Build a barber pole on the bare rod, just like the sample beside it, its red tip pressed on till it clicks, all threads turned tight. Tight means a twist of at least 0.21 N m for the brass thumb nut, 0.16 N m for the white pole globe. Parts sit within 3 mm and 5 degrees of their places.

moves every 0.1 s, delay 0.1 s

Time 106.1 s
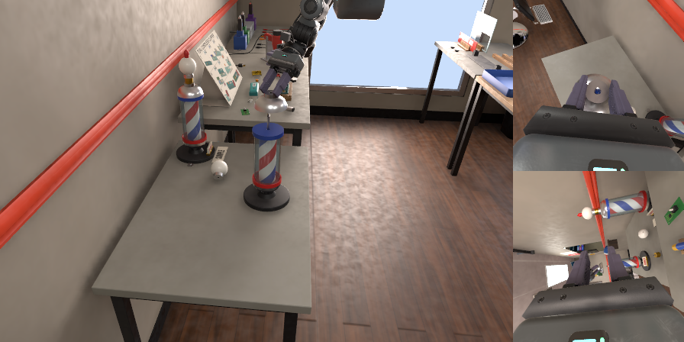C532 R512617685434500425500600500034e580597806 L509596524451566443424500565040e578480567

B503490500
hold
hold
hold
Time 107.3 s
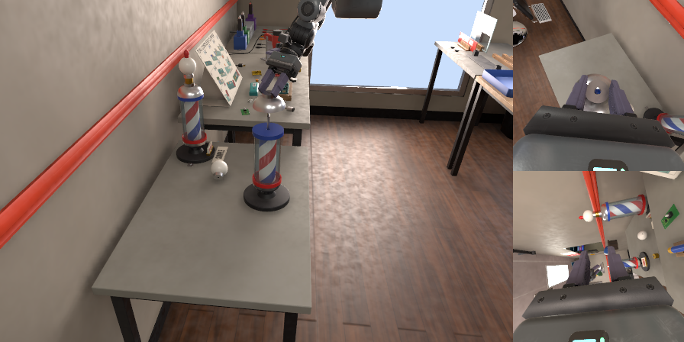C532 R512617687434500425500600500034e579597809 L508599527451566443424500565040e577483568

L500505502
L500503501
L499502500
L499501500
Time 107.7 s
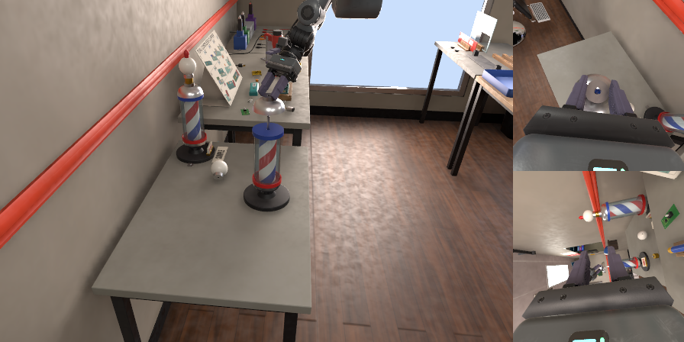C532 R512617687434500425500600500034e579597809 L508601528450566443425500566040e576484567

hold
hold
L501503500
L501507499
L501507499
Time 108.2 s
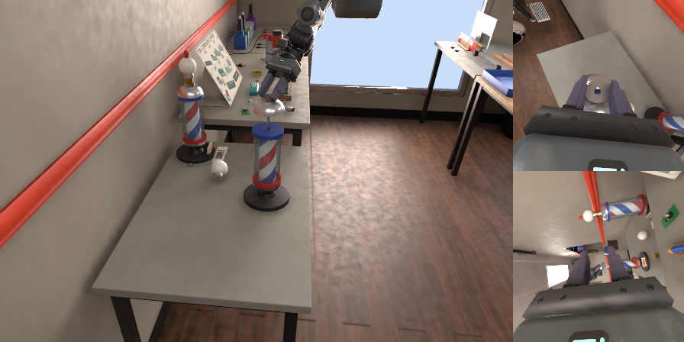C532 R512617687434500425500600500034e579597809 L508603528450566443425500566040e576486566

L500504500
L500504500
L500506500
L500506500
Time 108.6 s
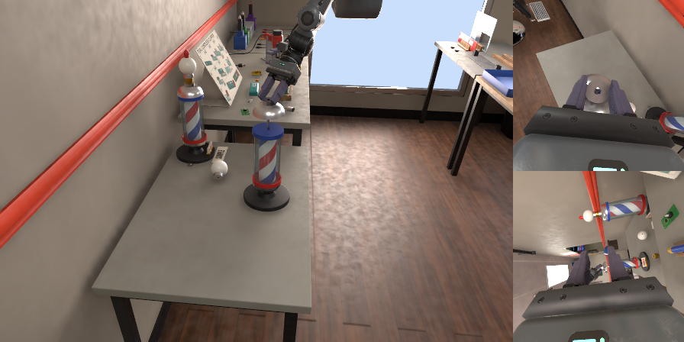C532 R512617687434500425500600500034e579597809 L508605528450566444425500566040e576488565

L500504500
L500502500
hold
hold
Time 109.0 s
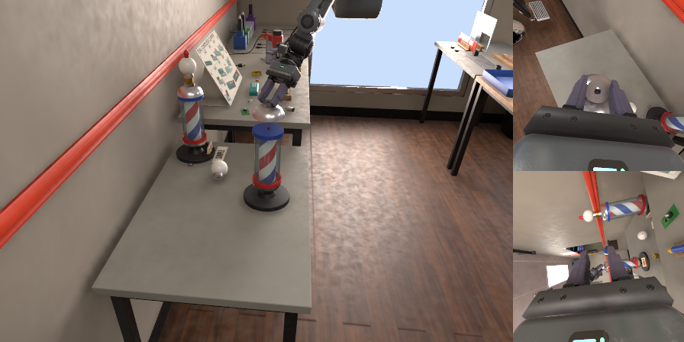C532 R512617687434500425500600500034e579597809 L508606528450566443425500566040e576489564

hold
L500506500
L500514500
L500520500
L500522500
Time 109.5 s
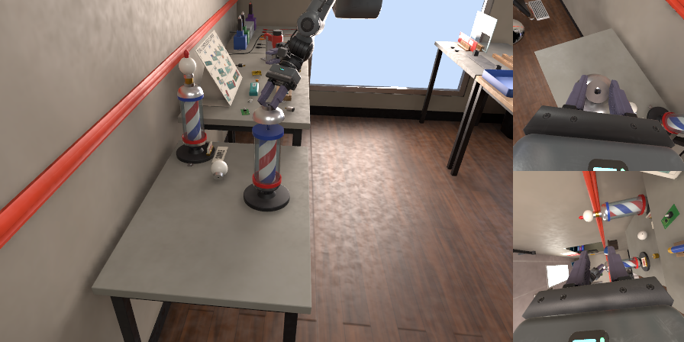C532 R512617687434500425500600500034e579597809 L508610528450566444425500566040e575494562

L500518500
L500511500
L500506500
L500504500500500500524
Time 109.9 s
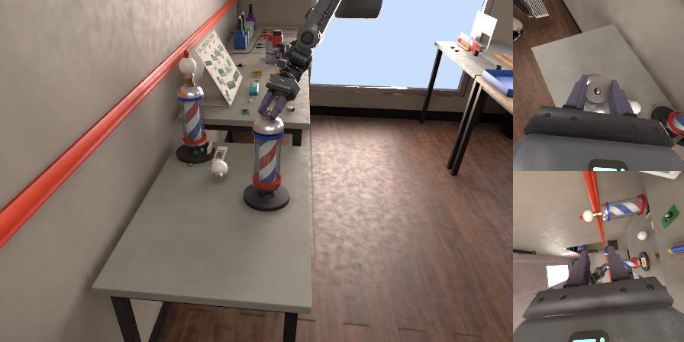C532 R512617687434500425500600500034e579597809 L508617528450566443425500566040e574500559

L500502500
hold
hold
hold
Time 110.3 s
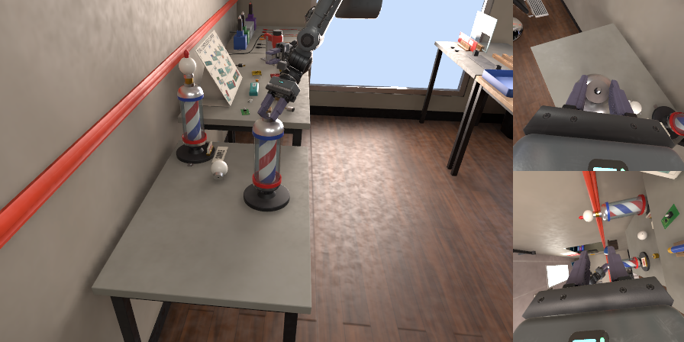C532 R512617687434500425500600500034e579597809 L508618528450566443425500566048e574500559

hold
hold
hold
L502497502
L505493506
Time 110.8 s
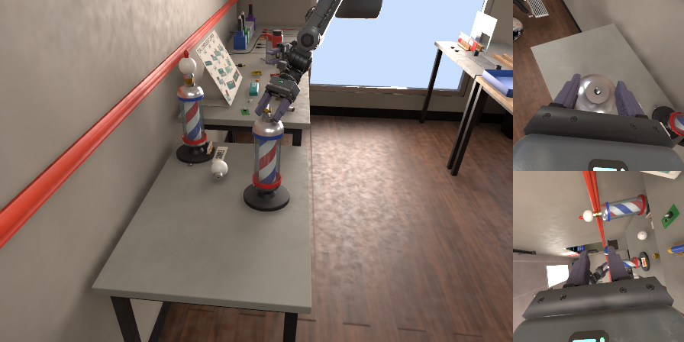C532 R512617687434500425500600500034e579597809 L509618528450566443425500566064e574499559

L510488513500501499500
L513486518500502497500
L508490512
L503497504500501499500e510501498
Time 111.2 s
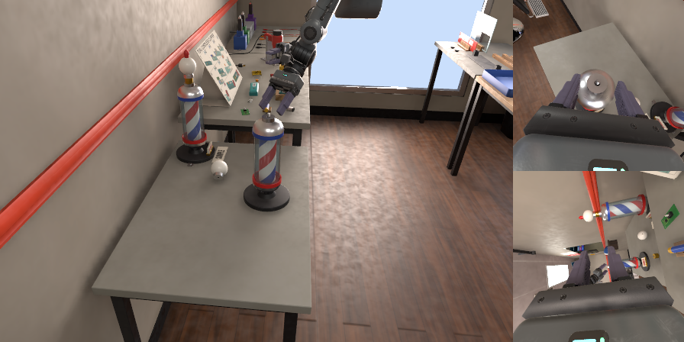C532 R512617687434500425500600500034e579597809 L513613534451567444426502567064e575492562

Le514507494
L501500503500501499492e513506495
L507500518499506492500e511499499
L514501535498512485500
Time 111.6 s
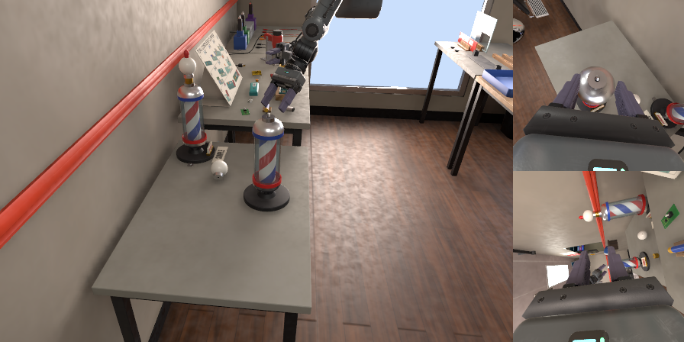C532 R512617687434500425500600500034e579597809 L514613535451568445428504569064e581494561

L514510542498516481500
L510521541499518480500
L505530537500519481500
L500536533500519482500
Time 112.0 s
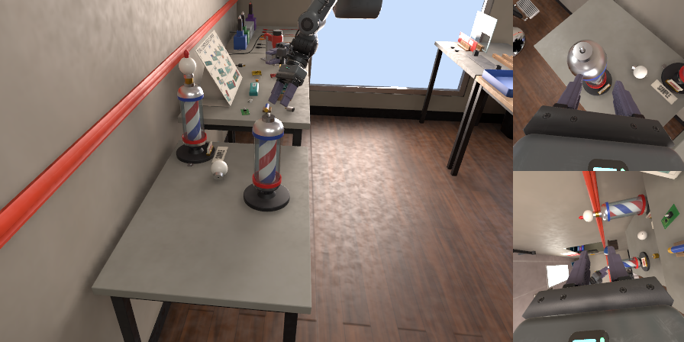C532 R512617687434500425500600500034e579597809 L519619553460580455451523584056e577497560

L497540528500520482500
L495543524501521483500
L493545522502521484500
L492547520503521484500
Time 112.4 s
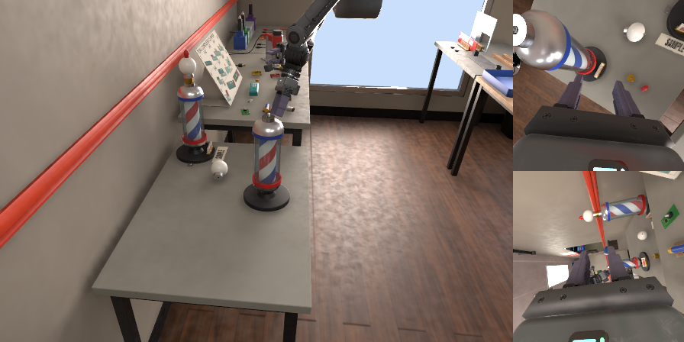C532 R512617687434500425500600500034e579597809 L517637565470589467488531594056e574520554

L491547518503522485500
L490547516504523486500
L490546515505523487500
L490546515505523488500
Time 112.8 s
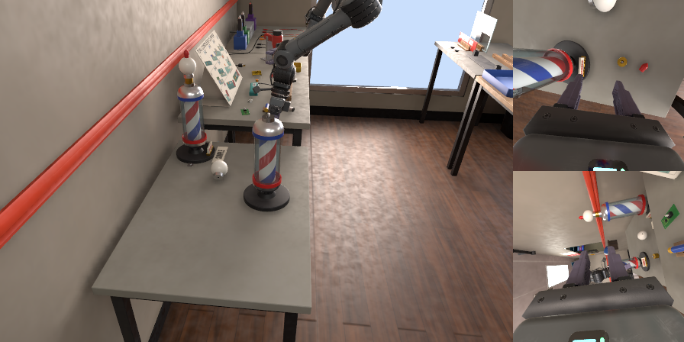C532 R512617687434500425500600500034e579597809 L513658573483596480527524593056e579552555

L490545514505523489500
L491542513506522491500
L492538511506520492500
L494533509506518493500
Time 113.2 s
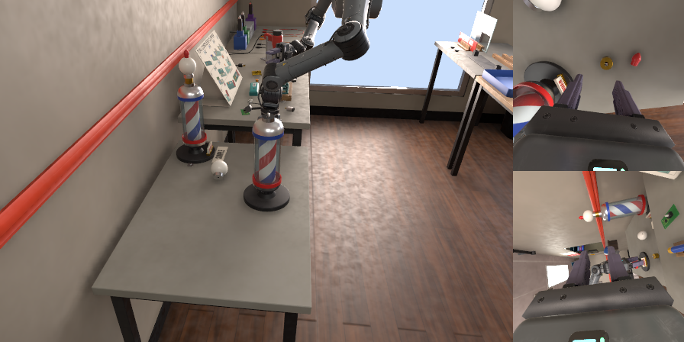C532 R512617687434500425500600500034e579597809 L509678579494600493559509580056e573572564

L495524507504513496500
L497515504502508497500
L499508502501505498500
L499503501501502500500
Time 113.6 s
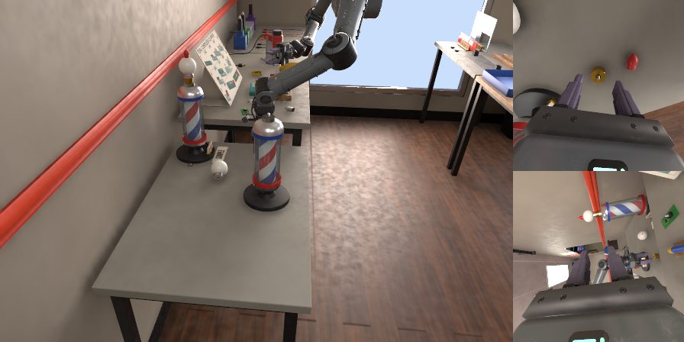C532 R512617687434500425500600500034e579597809 L507687582500600499573500568056e568578569

L500501500
hold
hold
hold
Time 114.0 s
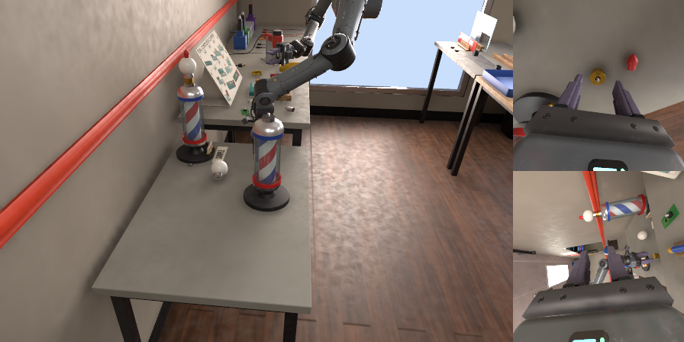C532 R512617687434500425500600500034e579597809 L507688582500600500573500568056e568578569

L500503500
L500507499
L500513500
L499517499
L499517500
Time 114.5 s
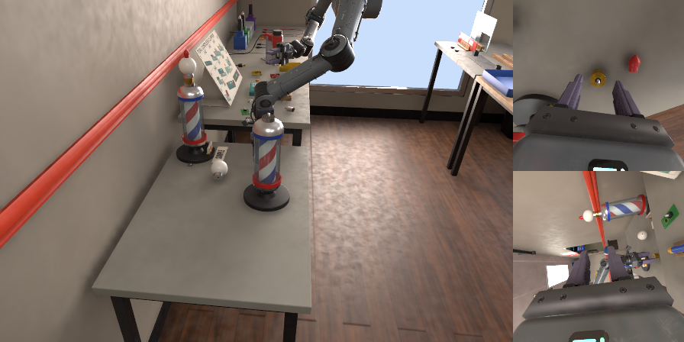C532 R512617687434500425500600500034e579597809 L507692581500600500573500568056e567581571

L500514500
L501510500
L500505500
L500502499
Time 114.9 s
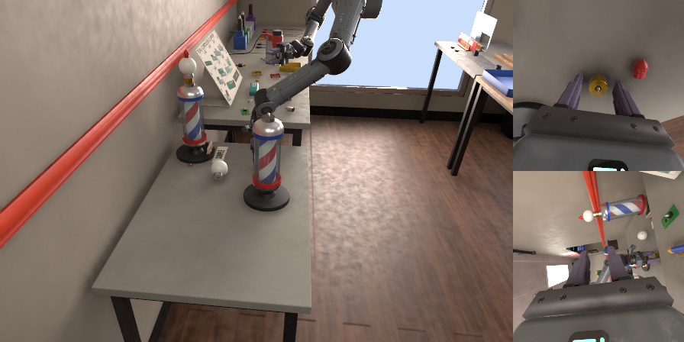C532 R512617687434500425500600500034e579597809 L507698581500600500573500568056e566583574

hold
L500500500
L500500500500500500460
L500500500500500500460
L500500500500500500460
hold
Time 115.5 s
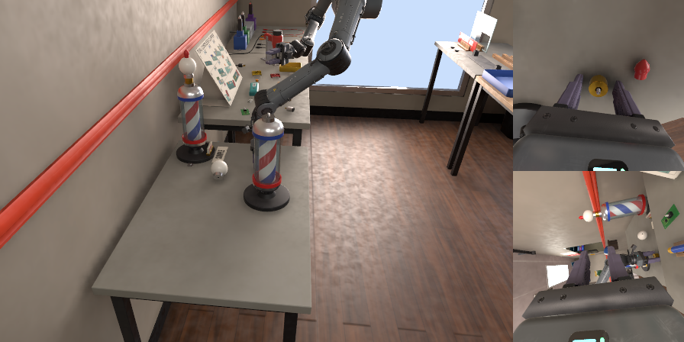C532 R512617687434500425500600500034e579597809 L507698581500600500573500568056e566583574

L500500500500500500460
L500500500500500500464
hold
hold
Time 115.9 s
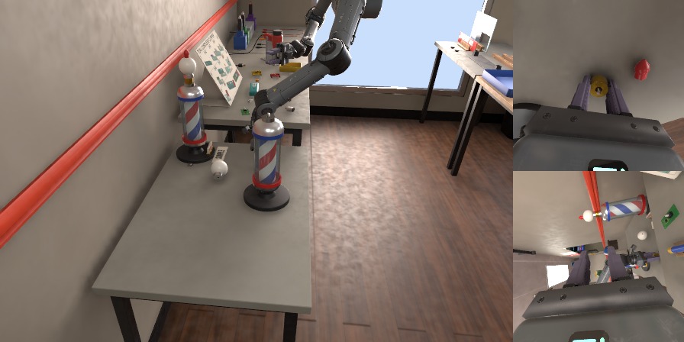C532 R512617687434500425500600500034e579597809 L507698581500600500573500568031e566583574

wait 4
L500497500
L500493500
L499488500
L500485500
L500485500
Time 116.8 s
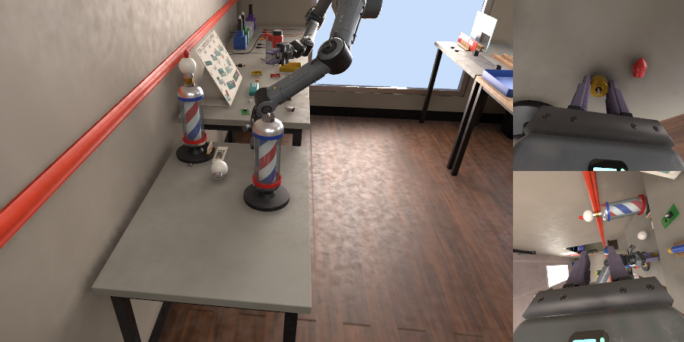C532 R512617687434500425500600500034e579597809 L507694581500600500573500568031e567581571

L500487500
L500490500
L500493500
L500495500
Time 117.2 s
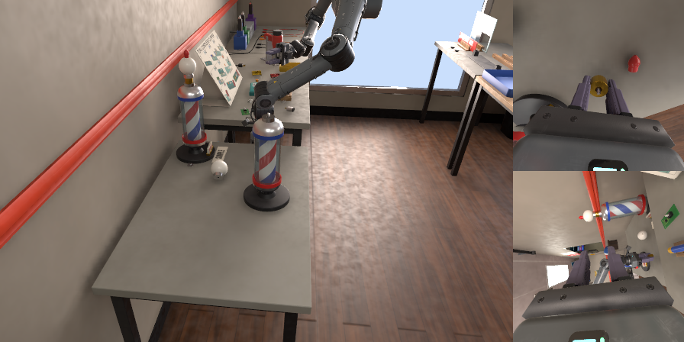C532 R512617687434500425500600500034e579597809 L507689581500600500573500568031e568578569

L500497500
L500498500
hold
hold
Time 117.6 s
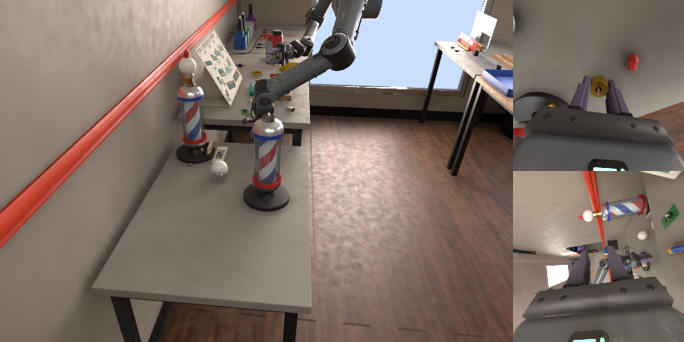C532 R512617687434500425500600500034e579597809 L507688581500600500573500568031e568578569

hold
R500499500 L499498500
R500495500e500495500 L499494500e501497501
R500489500e500489500 L500489500e501491501
R500484500e500483500 L500484500e500484501
R500480500e500480500 L500480500e500480500
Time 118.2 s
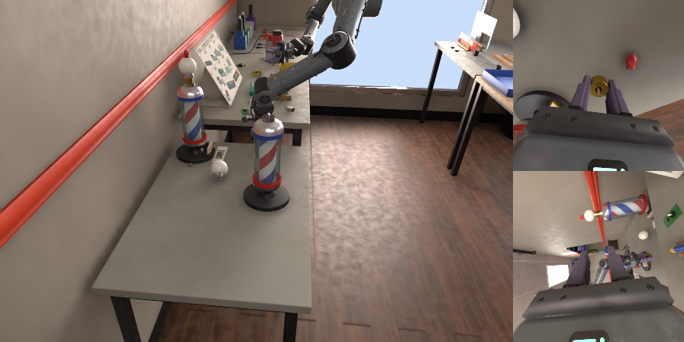C532 R512613687434500425500600500034e579592809 L507685581500600500573500568031e568574569

R499476500e500479501 L500475500e500477499
R500475500e499479501 L500474500e500477498
R500477500e499479501 L500477499e500479499
R500480500e500480500 L500480499e500480500
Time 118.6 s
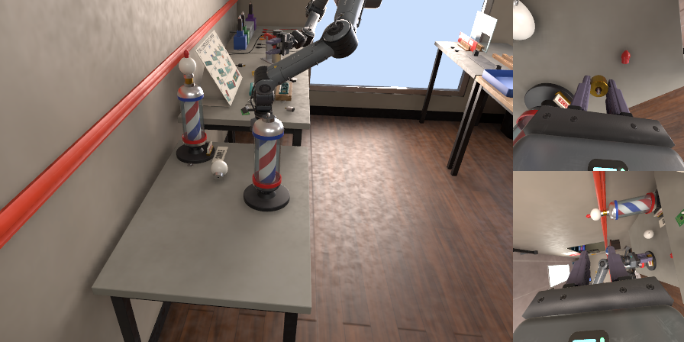C532 R512602687434500425500600500034e579583810 L507674581500600500573500568031e569564568

R500480500e500480500 L500480500e500480500
R500481499e500481499 L500481500e499481501
R500481500e500481499 L500481499e500480500
R500480500e500480500 L500479500e500480500
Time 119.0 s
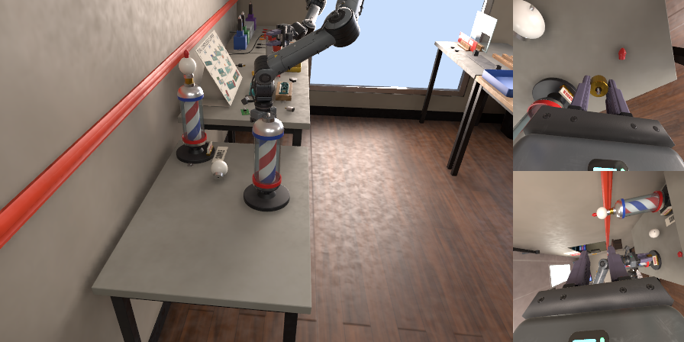C532 R512594687434500425500600500034e579574809 L507665581500600500573500568031e568555568

R500481500e500480500 L500480500e500480500
R500480500e500480500 L500481500e499480500
R500480500e500480500 L500480500e499480500
R500480500e500480500 L500479500e500480500
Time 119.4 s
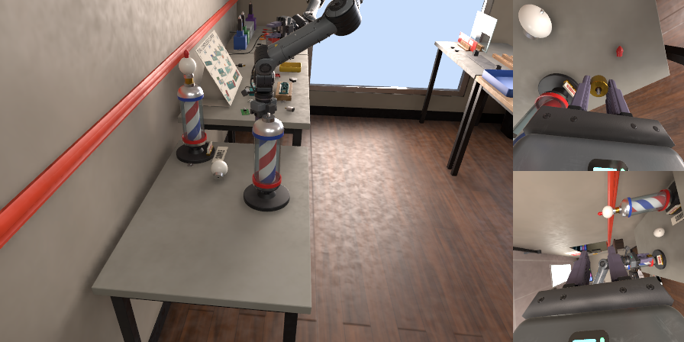C532 R512585687434500425500600500034e579565810 L507656581500600500573500568031e568546568

R500480500e500480500 L500479500e500480500
R500480500e500480500 L500479500e500480500
R500481500e500480500 L500481499e499481501
R500481500e500480499 L500481500e499480501
